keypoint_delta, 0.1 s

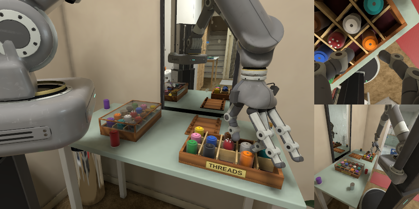R 253 264 449, 1 100 -4, 35 -4 -94, 45, tips 0 -35 176, 30 121 161, 0 33 178, -30 121 160. Base. Camera 375, 0 32 95, 100 1 0

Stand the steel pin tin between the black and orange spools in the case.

R459485525498500504502499496t500500500i500503497m500500500r500503498 B500500500
